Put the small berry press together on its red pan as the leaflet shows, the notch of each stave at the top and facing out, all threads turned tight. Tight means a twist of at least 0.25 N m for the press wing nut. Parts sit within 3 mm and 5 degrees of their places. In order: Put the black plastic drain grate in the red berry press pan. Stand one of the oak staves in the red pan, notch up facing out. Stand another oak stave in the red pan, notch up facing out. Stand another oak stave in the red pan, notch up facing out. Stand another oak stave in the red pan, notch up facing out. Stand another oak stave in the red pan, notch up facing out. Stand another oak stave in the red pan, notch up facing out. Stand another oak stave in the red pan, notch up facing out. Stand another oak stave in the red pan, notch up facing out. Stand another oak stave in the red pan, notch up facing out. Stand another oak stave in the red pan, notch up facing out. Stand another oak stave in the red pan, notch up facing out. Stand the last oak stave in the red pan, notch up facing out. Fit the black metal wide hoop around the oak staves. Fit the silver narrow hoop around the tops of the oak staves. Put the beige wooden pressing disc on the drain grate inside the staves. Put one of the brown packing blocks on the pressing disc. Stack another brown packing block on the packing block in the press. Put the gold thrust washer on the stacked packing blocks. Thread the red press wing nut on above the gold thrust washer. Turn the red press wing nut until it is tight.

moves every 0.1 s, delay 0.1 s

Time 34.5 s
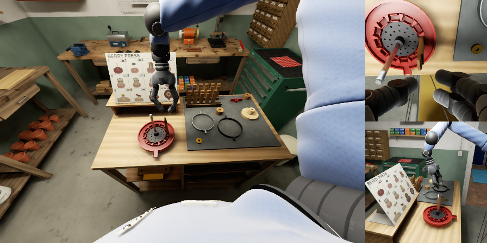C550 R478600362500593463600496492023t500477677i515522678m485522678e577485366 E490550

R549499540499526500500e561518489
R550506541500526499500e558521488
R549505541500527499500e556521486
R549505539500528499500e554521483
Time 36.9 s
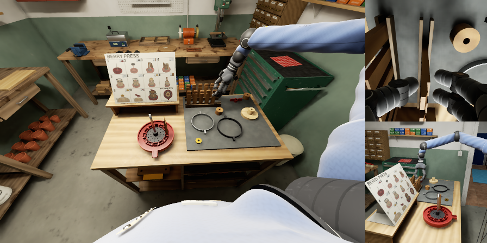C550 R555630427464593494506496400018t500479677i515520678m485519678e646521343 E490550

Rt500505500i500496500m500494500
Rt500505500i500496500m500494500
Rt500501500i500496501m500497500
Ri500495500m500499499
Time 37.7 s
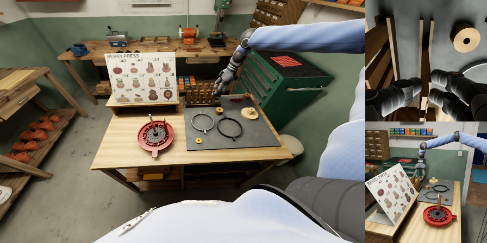C550 R555630427464593494506496400008t500484677i515515678m485514678e646521343 E490550

R499483499m500489496
R499467499500499500500
R499450498500495500500e495477498
R499439498500489500500e488468501
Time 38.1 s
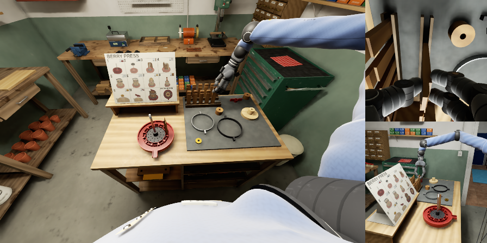C550 R555621427464593494507496400007t500485676i515515678m485514678e646518342 E490550

R498433500500483500500e478462506
R497433500500478499500
R495433498499472499500
R488437493499467499500
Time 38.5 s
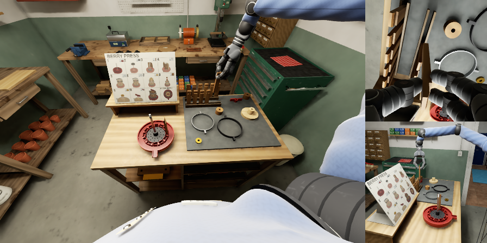C550 R555590427467593483539497408007t500485676i515515678m485513678e635497344 E490550

R473452483499460499500e436448519
R459471473500456499500e429448518
R450493467500458498500e427450513
R448511464499462498500e433460509
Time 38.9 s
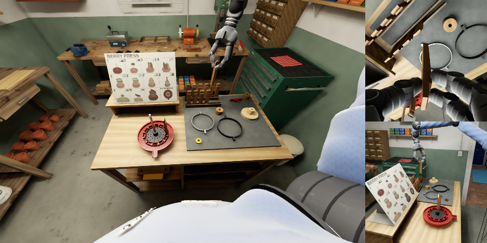C550 R543577419480593470579497439007t500485676i515515678m485513678e617481348 E490550

R448520462499465499500e442476511
R449522462499467500500e450488513
R449523463500469500500e452494513
R448522463500470501500
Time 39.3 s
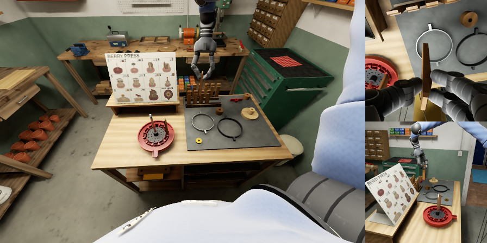C550 R522586404500593463599495487007t500485676i515515678m485513678e593468351 E490550

R447521463500471501500e455504514
R448521462500472500500e453506514
R448523462500473500500e450505512
R448522463500476501500e449504509
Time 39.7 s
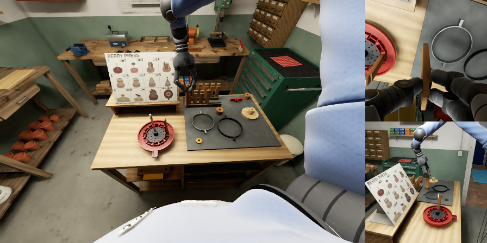C550 R500596388516593466595495530007t500485676i515515678m485513678e573467356 E490550

R449522462500479501500
R450523463500482501500
R453528466500489501500
R460532471
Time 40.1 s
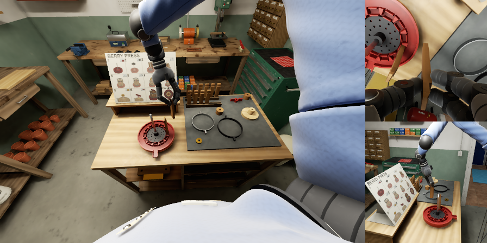C550 R477608372525593473582495558007t500485676i515515678m485513678e547471361 E490550

R473530480500500501500
R486524489
R494512495
hold
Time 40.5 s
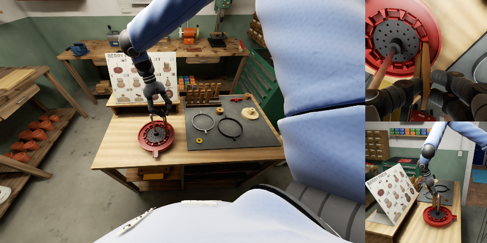C550 R470618366525593473581495558007t500485676i515515678m485513678e541478364 E490550

hold
hold
R499500499500499500500
R499501498500497500500i500491496
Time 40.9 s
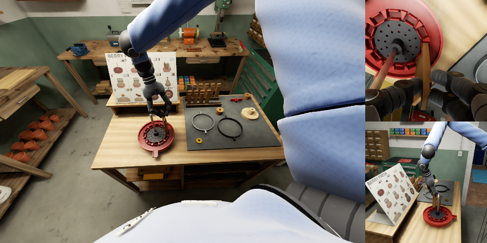C550 R469618366525593473581495558007t500485676i515515678m485513678e540479365 E490550

R499502497500496499500
R499503498
R499504499
R500505499
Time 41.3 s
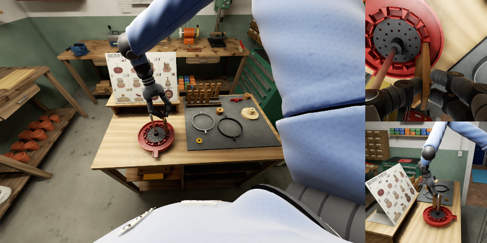C550 R469620366527593474579495561007t500485676i515515677m485513678e538479365 E490550

R500505498
R499505498
R499504499
R499504499
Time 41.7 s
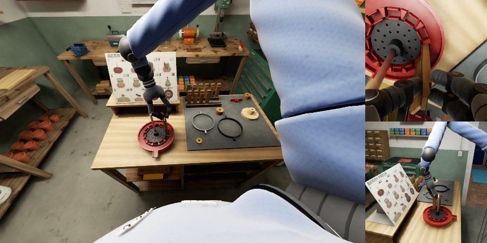C550 R469623366527593474579495561007t500485676i515515677m485513678e538481365 E490550

R499504499
R499505498
R499505498
R499504499
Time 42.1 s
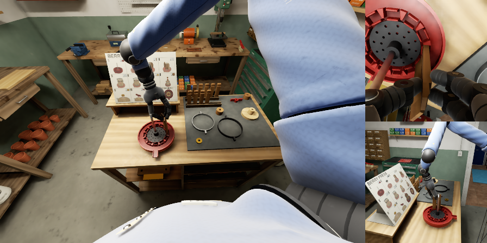C550 R469625366527593474579495561007t500485676i515515677m485513678e537483366 E490550

R499499499
hold
hold
hold
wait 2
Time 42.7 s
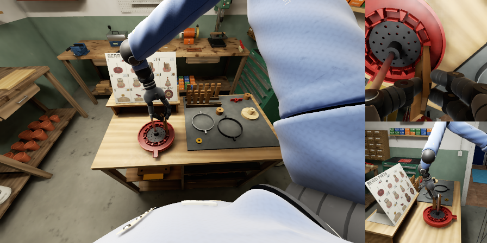C550 R469625366527593474579495561007t500485676i515515677m485514678e537483367 E490550

Rt500510496i500493497m500491497
Rt500504499i500497499m500496499
R499498499t500499500i500501500m500501500
Rt500498500i500502500m500502500
Rt500497500i500503500m500503500
Rt500496500i500504500m500504500
Rt500494499i500505500m500507499
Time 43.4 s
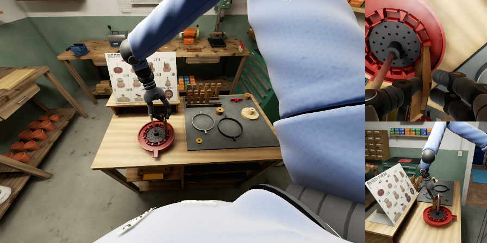C550 R469625366526593474579495561014t500481677i515518677m485517679e537483366 E490550

Ri500503500
Rt500497500m500503500
Rm500501500
hold
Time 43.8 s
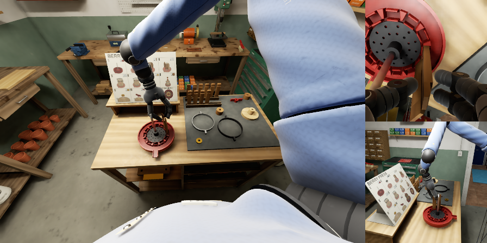C550 R469625366526593474579495561023t500477676i515521678m485522678e537483366 E490550

Ri500501501
R499498498
R500487498
R500473499
